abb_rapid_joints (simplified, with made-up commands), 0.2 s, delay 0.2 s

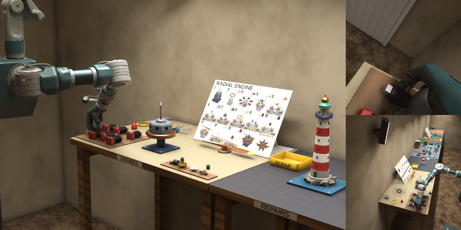R joints 93 3 -114 84 -64 34 148, 448 221 827, -1 -1 -100, -14 99 -1, 31, tips 15 22 124, 24 69 125, 6 68 126, -10 40 66, -21 39 60. Torso joints 639. Base. Camera -400 -2009 1433, 48 85 -22, 87 -50 0
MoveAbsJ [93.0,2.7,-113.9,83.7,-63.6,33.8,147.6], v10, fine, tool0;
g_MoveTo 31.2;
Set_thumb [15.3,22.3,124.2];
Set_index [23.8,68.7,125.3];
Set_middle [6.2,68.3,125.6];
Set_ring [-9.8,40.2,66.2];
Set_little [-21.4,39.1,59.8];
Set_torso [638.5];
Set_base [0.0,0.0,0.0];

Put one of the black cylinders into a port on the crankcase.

g_MoveTo 13.8;
Set_thumb [16.7,39.7,120.3];
Set_index [22.8,60.8,122.9];
Set_middle [6.3,59.5,122.1];
Set_ring [-9.8,40.2,63.2];
Set_little [-20.4,39.1,56.9];
Set_base [-0.1,0.0,0.0];
